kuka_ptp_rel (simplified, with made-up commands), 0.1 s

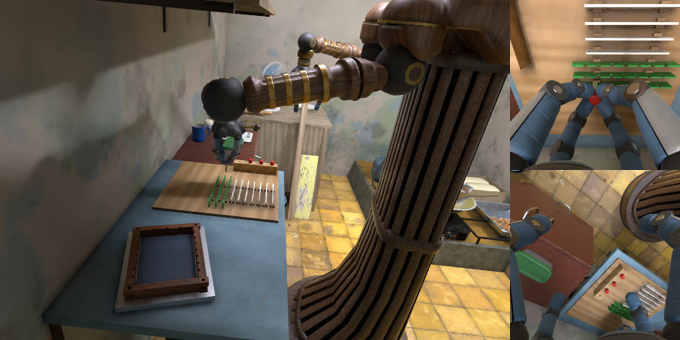R joints 98 83 -85 146 90 -98 -42, 372 -413 297, 0 0 -100, 0 100 0, 157, tips 0 -89 179, 89 0 179, 0 88 179, -88 0 179. L joints 27 78 -100 107 75 -83 45, 595 2 137, 1 -1 -100, -81 59 -1, 12, tips 0 16 179, 16 0 179, 0 -16 179, -16 0 179. Torso joints 456. Base. Camera 262 1150 665, 17 -89 -43, -97 -22 8

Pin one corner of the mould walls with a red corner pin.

R: PTP_REL {A1 -0.01, A2 0.04, A3 0.08, A4 -0.01, A5 0.09, A6 -0.01, A7 0.00}
R: GRIP(157.5)
L: PTP_REL {A1 3.32, A2 0.32, A3 -0.47, A4 1.30, A5 0.00, A6 0.23, A7 -1.97}
L: GRIP(0.0)
